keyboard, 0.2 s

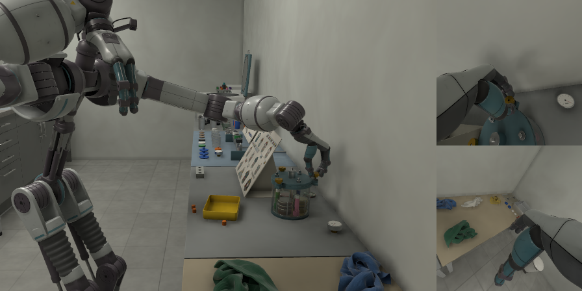R -230 119 902, 0 100 1, 51 1 -86, 119, tips 21 -14 152, 30 130 154, 6 130 155. L 375 440 1387, 0 100 0, -90 0 -44, 17, tips 22 -40 153, 34 -76 154, 9 -78 154. Base. Camera 1417, 0 24 97, 100 -1 0

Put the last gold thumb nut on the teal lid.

L> d1 f4 x15
